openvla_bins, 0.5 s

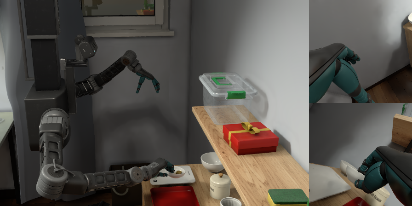R 56 319 1865, 52 51 68, 53 -82 21, 0, tips 15 39 123, 21 54 124, 4 52 124, -12 55 121. L -41 -69 2370, 0 94 33, -99 4 -11, 96, tips 15 12 123, 21 -106 124, 4 -106 125, -13 -107 122. Base. Camera 1027, 0 -94 -33

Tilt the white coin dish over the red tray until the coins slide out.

128 136 131 128 128 128 0 128 128 128 128 128 128 128 128 128 128 128 128 128 137 131 128 128 128 255 128 128 128 128 128 128 128 128 128 128 128 128 128 128 128
